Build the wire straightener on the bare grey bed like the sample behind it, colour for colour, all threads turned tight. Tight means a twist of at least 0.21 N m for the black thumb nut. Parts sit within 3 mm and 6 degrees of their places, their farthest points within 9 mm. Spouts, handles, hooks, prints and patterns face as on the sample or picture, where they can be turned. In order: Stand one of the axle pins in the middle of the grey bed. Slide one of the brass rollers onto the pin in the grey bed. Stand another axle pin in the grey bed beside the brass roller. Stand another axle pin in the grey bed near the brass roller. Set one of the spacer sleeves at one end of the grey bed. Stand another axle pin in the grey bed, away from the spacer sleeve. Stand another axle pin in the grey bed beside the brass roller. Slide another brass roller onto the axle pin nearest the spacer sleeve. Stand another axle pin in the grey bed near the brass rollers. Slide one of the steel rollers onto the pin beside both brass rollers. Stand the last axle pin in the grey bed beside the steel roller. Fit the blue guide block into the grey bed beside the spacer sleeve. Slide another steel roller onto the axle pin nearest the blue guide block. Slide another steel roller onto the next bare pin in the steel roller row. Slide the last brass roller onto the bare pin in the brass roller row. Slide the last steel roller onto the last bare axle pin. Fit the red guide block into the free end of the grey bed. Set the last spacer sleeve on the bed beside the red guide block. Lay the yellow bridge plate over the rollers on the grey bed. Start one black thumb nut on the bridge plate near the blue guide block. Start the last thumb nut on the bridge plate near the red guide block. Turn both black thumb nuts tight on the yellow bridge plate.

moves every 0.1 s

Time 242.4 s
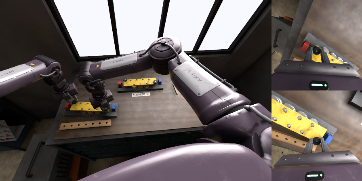C553 R454648328500600499590500544026e522551321 L402648341500600500589500546026e394550272

R501499499501553500500e497500500 L502498499500515500500
R501499499501553500500e497500499 L502498499500515500500
R501499499501553500500e497502499 L502499499500514500500
R501499499501553500500e497502499 L502499499500514500500
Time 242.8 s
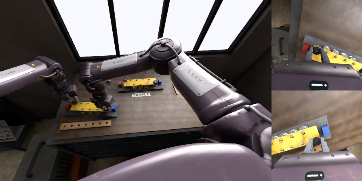C553 R454649328500600500593500464026e523552321 L402650341500600500597500525026e395549272

R501499499500554500500e497501499 L502499499500515500500
R501499499500554500500e498502499 L502499499500515500500
R501499499500553500500e496501498 L502499499500514500500
R501499499500554500500e496499499 L502499499500514500500
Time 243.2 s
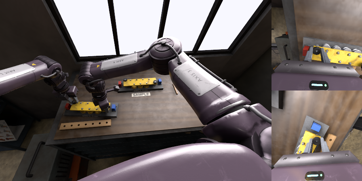C553 R454649329500600500537500407026e523552321 L402649341500600500600500503026e395548272

R501499499500554500500e497501499 L501499499500515500500
R501499499500553500500e497502499 L501498499500515500500
R501499499500553499500e495503499 L501498499500514500500
R501499499500554499500e496502500 L501498499500514500500
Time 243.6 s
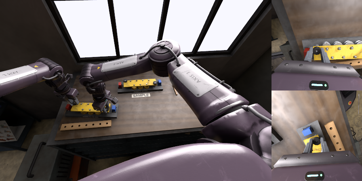C553 R454651328500600500467500406026e522554321 L402651341500600500598500483026e396548273

R501499499501554500500 L501498499500514500500
R501499499501549500500e500510500 L501499499500513500500
R501499499500530500500 L501499499500508500500e502503503
R501499499500511500500 L501499499500503500500
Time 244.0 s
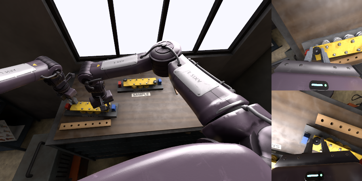C553 R454648328501600500410500456026e523554321 L402648341500600500593500463026e396546273

hold
hold
R501499499500500500510
R501499499500500500509
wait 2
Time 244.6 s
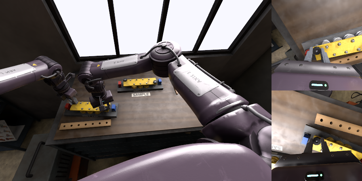C553 R454648329501600500409500458027e523554321 L402648341500600500593500462026e396546273

hold
hold
R502500499500496500500
R502500499500477500500
